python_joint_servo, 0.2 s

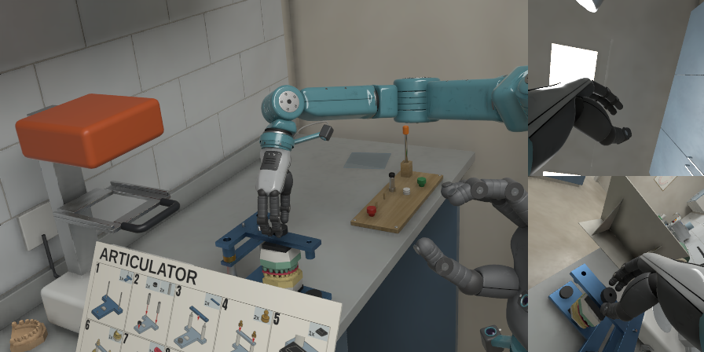R joints 66 64 -54 85 104 -74 -47, 496 -356 1072, 0 -1 -100, 47 88 -1, 35, tips 15 22 124, 24 72 126, 6 72 126. L joints 0 8 -1 138 6 25 -5, 384 216 1344, 85 -7 52, 53 9 -84, 36, tips 15 -21 124, 24 -72 126, 6 -72 125. Torso joints 386. Base. Camera 548 677 1600, -3 -92 -38, -99 8 -11
right.servo_j([1.159, 1.124, -0.947, 1.486, 1.810, -1.283, -0.829])
right.gripper.move(0.035)
right.move_thumb(0.015, 0.022, 0.124)
right.move_index(0.024, 0.072, 0.126)
right.move_middle(0.006, 0.072, 0.126)
left.servo_j([0.002, 0.148, -0.019, 2.406, 0.100, 0.438, -0.095])
left.gripper.move(0.036)
left.move_thumb(0.015, -0.021, 0.124)
left.move_index(0.024, -0.072, 0.126)
left.move_middle(0.006, -0.072, 0.125)
torso.move(0.386)
base.move(0.000, 0.000, 0.000)

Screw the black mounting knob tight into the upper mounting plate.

right.servo_j([1.256, 0.964, -0.981, 1.216, 1.888, -1.580, -1.296])
right.move_index(0.024, 0.071, 0.126)
right.move_middle(0.006, 0.071, 0.126)
left.servo_j([-0.001, 0.148, -0.018, 2.404, 0.100, 0.443, -0.095])
left.move_middle(0.006, -0.073, 0.124)
torso.move(0.387)
